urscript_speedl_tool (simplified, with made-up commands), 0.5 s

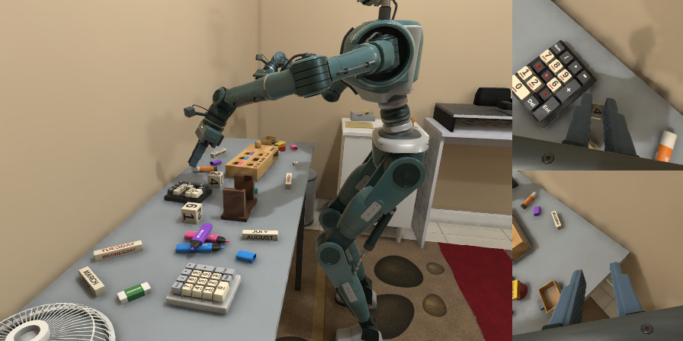R -11 218 1631, -56 64 -52, -68 0 74, 29. L -190 341 996, -49 86 -15, -30 0 95, 15. Base. Camera 426, 0 35 94, 100 0 0

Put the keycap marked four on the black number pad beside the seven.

right: speedl(in_tool([0.000, 0.000, 0.000, 0.00, 0.00, 0.00]), a=5)
right: rq_move(188)
left: speedl(in_tool([0.015, -0.037, -0.006, 0.37, 0.01, -0.60]), a=5)
left: rq_move(232)
set_base([0.000, 0.000, 0.000])
